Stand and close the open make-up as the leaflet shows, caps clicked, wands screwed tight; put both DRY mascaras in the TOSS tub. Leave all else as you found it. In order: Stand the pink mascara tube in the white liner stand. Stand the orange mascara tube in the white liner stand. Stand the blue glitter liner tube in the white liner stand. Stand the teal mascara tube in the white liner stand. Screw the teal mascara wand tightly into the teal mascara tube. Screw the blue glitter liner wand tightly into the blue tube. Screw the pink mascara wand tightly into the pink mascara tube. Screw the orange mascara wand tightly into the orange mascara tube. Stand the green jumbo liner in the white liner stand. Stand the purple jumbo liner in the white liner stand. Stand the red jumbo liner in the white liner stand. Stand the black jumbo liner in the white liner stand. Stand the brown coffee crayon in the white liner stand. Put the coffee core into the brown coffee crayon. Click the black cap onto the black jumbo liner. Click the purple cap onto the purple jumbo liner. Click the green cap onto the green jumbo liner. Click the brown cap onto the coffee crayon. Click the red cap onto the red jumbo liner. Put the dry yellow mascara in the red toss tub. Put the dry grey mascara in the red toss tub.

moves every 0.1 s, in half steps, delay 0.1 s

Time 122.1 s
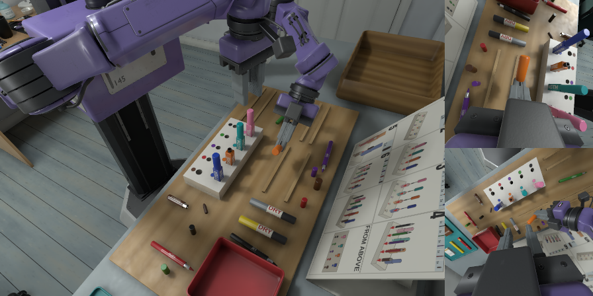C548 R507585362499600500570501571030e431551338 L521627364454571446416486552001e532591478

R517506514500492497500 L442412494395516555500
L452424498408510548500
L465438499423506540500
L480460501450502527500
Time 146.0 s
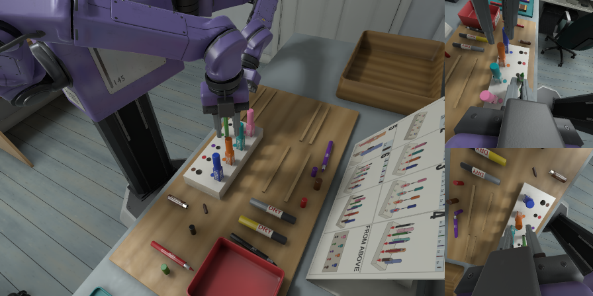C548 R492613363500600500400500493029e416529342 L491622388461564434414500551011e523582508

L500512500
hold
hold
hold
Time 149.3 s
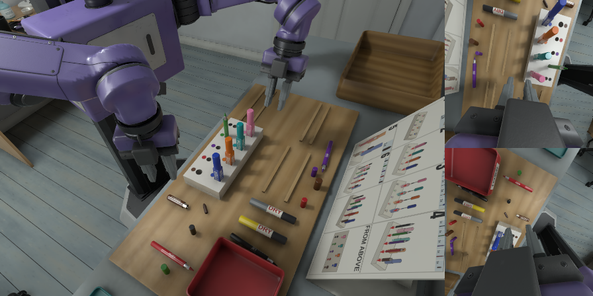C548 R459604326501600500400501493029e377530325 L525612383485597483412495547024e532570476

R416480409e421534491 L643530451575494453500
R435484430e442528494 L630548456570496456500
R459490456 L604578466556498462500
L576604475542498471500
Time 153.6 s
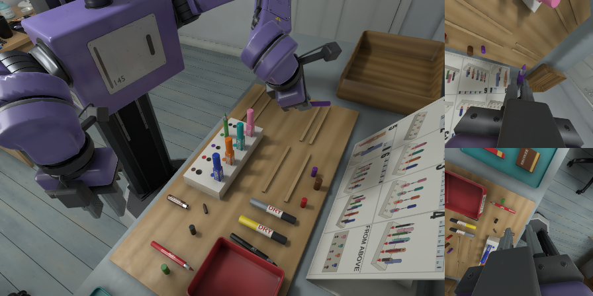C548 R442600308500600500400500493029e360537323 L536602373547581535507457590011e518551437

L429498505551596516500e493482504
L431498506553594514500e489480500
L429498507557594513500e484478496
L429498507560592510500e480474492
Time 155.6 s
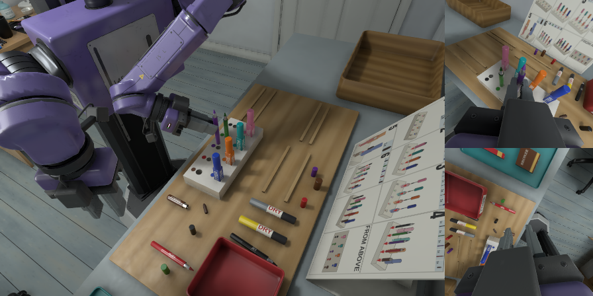C548 R442600307500600500400500493029e360537323 L484622377587550500501499400011e497549416

hold
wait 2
L500500500
L500502500
L501504501
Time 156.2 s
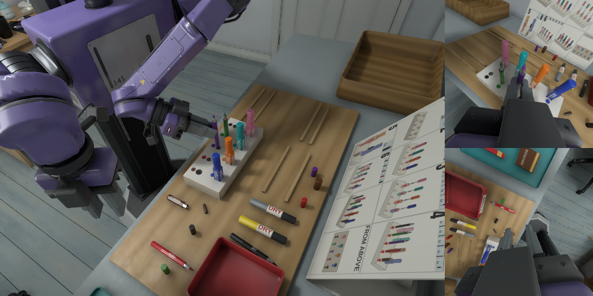C548 R442600308500600500400500493029e360537323 L484624377587550499499500400011e497552414

L501510501
L501514501
L500514500
hold
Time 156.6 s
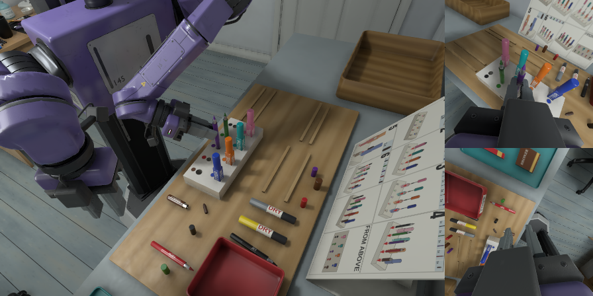C548 R442600308500600500400500493029e360537323 L484626377587550500499500400011e497554414

L500504500
hold
hold
L500512500
L500524500
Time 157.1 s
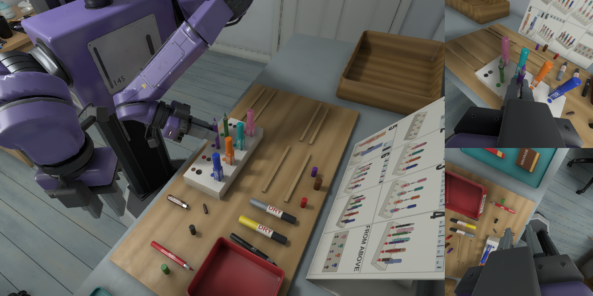C548 R442600308500600500400500493029e360537323 L484627377587550499499500400011e497554414

L500532500
L500534500
L500524500
hold
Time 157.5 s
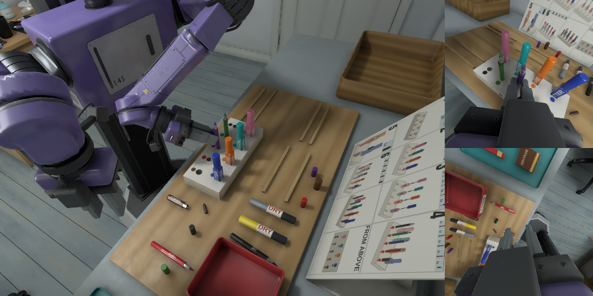C548 R442600307500600500400500493029e360537323 L484632377587550500500500400011e496558412

hold
hold
hold
L500502500501500501513
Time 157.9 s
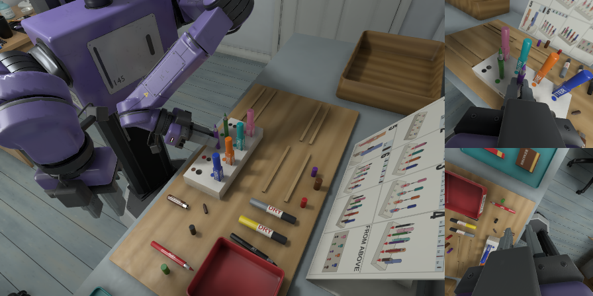C548 R442600308500600500400500493029e360537323 L484633377587550499499500400011e496558412

hold
hold
hold
hold
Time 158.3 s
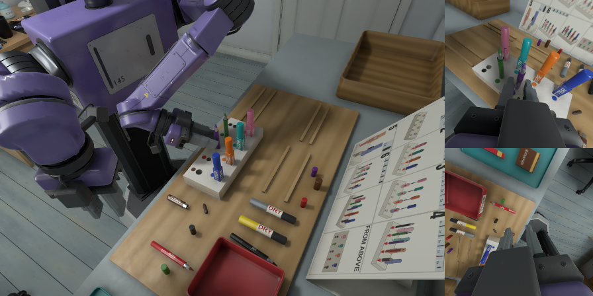C548 R442600307500600500400500493029e360537323 L484633377587550500499500400024e496559412

hold
hold
hold
hold
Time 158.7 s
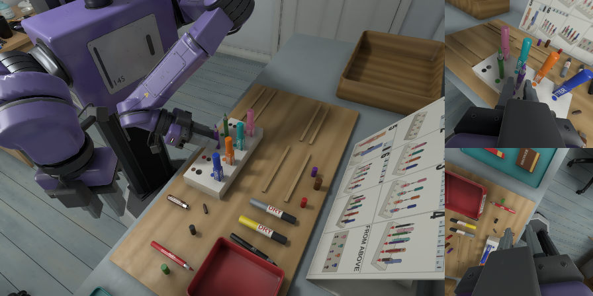C548 R442600308500600500400500493029e360537323 L484633377587550500499500400024e497559412

hold
hold
R514520497501486501495 L477484503e481488493
R530544492504468504500 L459464505e466468492
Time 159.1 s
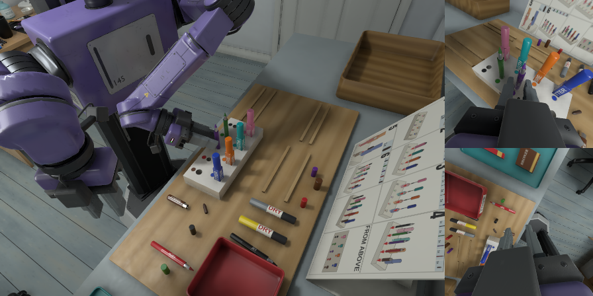C548 R442600308500600500400500493027e360537323 L484633377587550500499500400024e497559412

R548574485509448505500 L462426511e472436509
R562594481511432505500 L485394519e490412534
R572608480513422507500 L512370528e512398563
R576614481513416507500 L531366540e525398581
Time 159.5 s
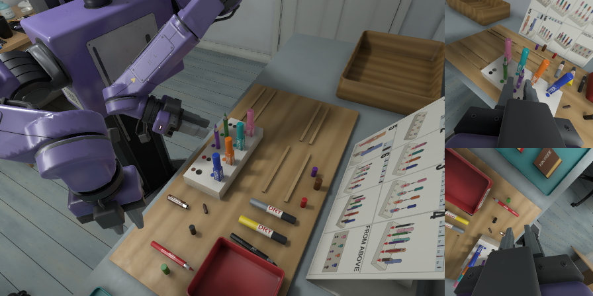C548 R451614305495600505409497459024e374542317 L479618379586550499499500400024e494546416

R574616480513416507500 L552388561e546416596
R572612480514420505500 L571424579e563442602
R560596483513432504500 L577486587e573484583
R549574486509446503500 L574540582
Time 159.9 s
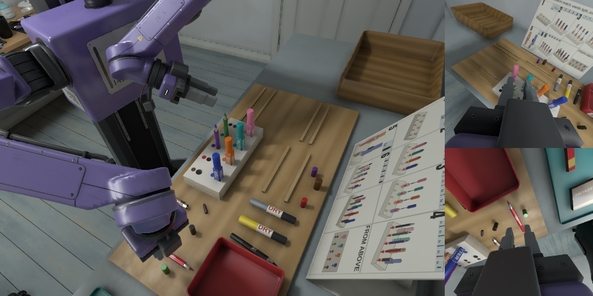C548 R463632301487599509436499423024e392553313 L489604390586551499499500400024e503536431

R530544492 L558570564
R514522494501484499500 L538570544e528528505
L519548526
hold
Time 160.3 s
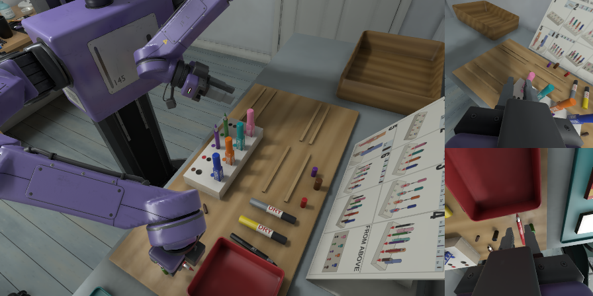C548 R467638300485598509447500415024e397557313 L496613398586550499499500400024e510540434

hold
R501500501 L501502501500500500500
hold
hold
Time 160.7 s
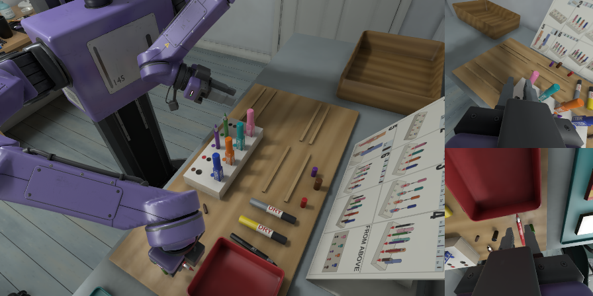C548 R467638300485598509447500415024e397557313 L497615400587550500499500400024e510541434

R500520500
R500542500
R500556500
R499556499
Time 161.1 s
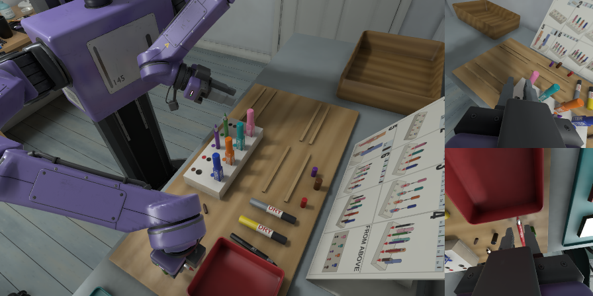C548 R467642300485598509447500415024e398558313 L497615400587550499499500400024e510541434

R500538500
hold
hold
hold
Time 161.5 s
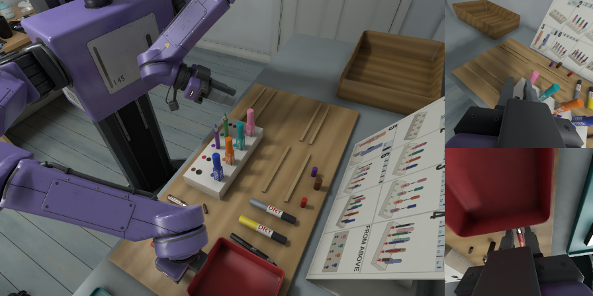C548 R467648300485598509447500415024e399561312 L497615399587550500499500400024e510541434

hold
R500500500500500500475
hold
hold
hold
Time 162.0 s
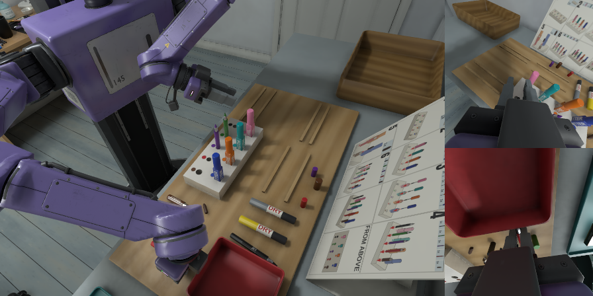C548 R467648300485598509447500415011e399561312 L497615399587550500499500400024e510541434

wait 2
R500470506501496499500e487492499
R502440516508490494500e477484498
R510414542524470484500e459484494
R515404572543448472500
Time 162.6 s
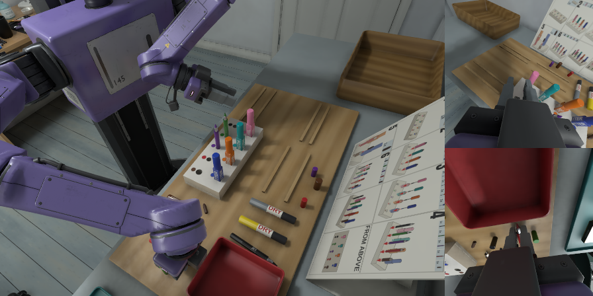C548 R467642302487599511450503413011e398560312 L497615399587550500499500400024e510541434

R517404596556432462500
R518406606561426456500
R518418608560424449500
R518430611559426443500e471542487
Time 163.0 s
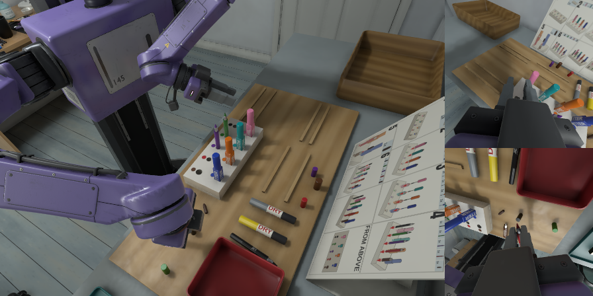C548 R470627316498593537488536408011e390560310 L497615399587550500499500400024e510541434

R518444611556430435500
R520450610555434428500
R520456607552440419500
R520460607549446414500
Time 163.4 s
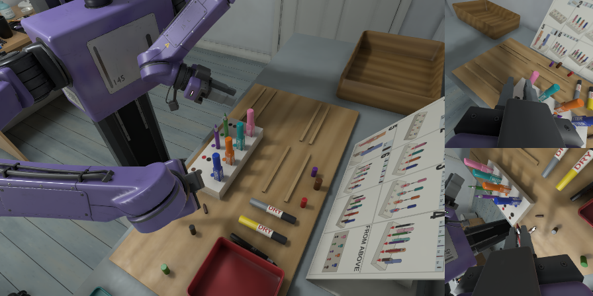C548 R473617337510573568545557432011e385569308 L497615399587550500499500400024e510541434

R520472607546454408500
R518484606543462406500e476582496 Le500502500
R518496603540468403500e480592501
R518504597537474403500
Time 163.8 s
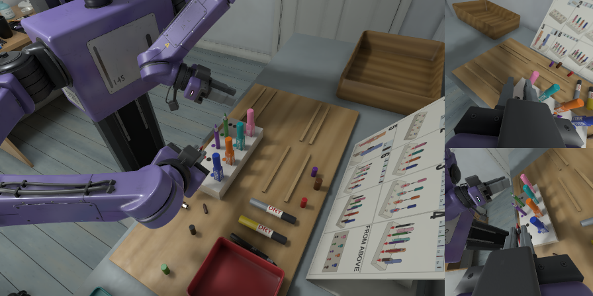C548 R476613352520549585581541458011e382577307 L497615399587550499499500400024e510541434

R515508583533480413500
R510508568527486431500
R507506542517492456500
hold
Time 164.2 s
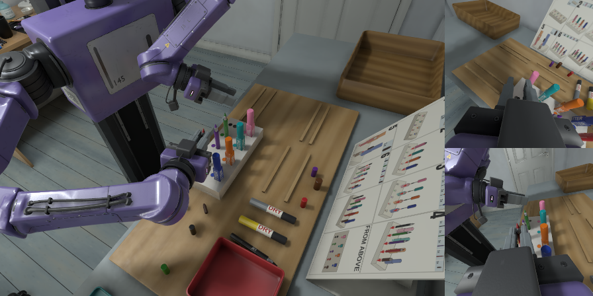C548 R478614366526520595596503473011e381593308 L497615399587550499499500400024e510541434

hold
R500500503
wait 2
R501504501
R501508501
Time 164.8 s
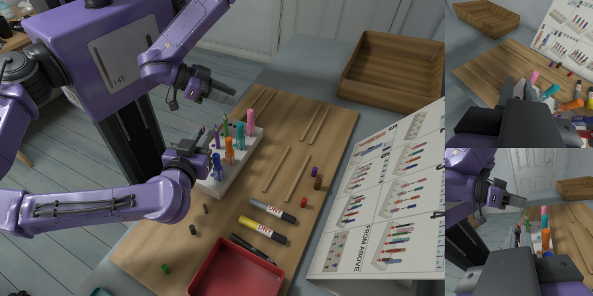C548 R478614367526518595596500473011e381594309 L497615399587550500499500400024e510541434

R500514500
R499516501
R499514501
hold
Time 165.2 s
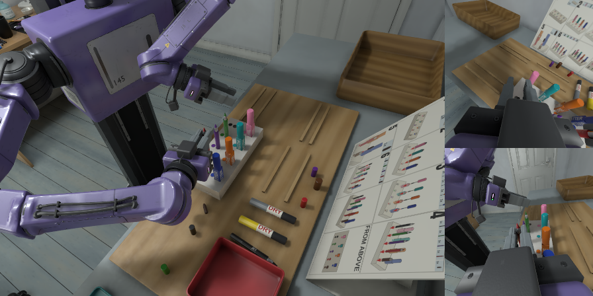C548 R478617367526518595596500474011e381594309 L497615399587550500499500400024e510541434

hold
hold
hold
R500510500
R500522500
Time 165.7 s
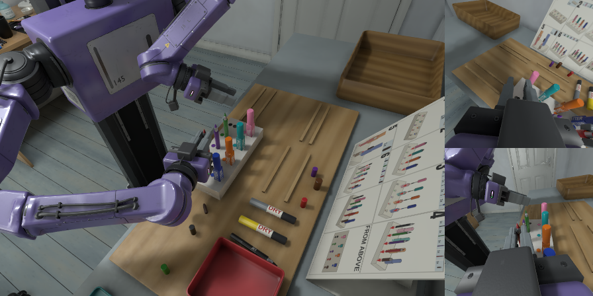C548 R478617367526518595596500474011e381595309 L497615399587550500499500400024e510541434

R500532500
R500534500
R500526500
hold
